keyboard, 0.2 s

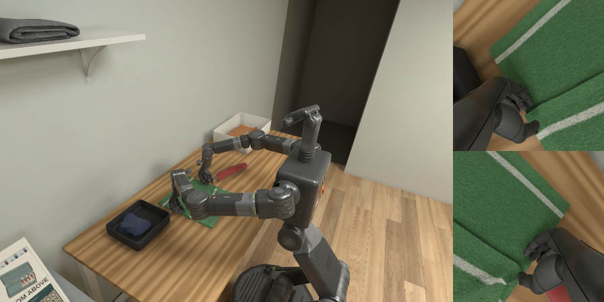R -59 1015 1340, 51 82 -25, -74 57 36, 28, tips 15 26 124, 21 68 125, 4 68 125, -13 69 122, -28 71 110. L -179 1016 1099, 51 82 -25, 74 -57 -37, 27, tips 15 -26 124, 21 -68 125, 4 -68 125, -13 -69 122, -27 -71 110. Base. Camera 1052, 2 50 86, 100 -5 0

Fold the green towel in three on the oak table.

R> a14 r4 w7 i1 j3 z4 thumb 0 -1 0 index 0 2 0 middle 0 2 0 ring 0 2 0 little 0 1 0 L> a14 r5 w7 i1 j3 z5 thumb 0 2 0 index 0 -2 0 middle 0 -2 0 ring 0 -1 0 little 0 -1 0
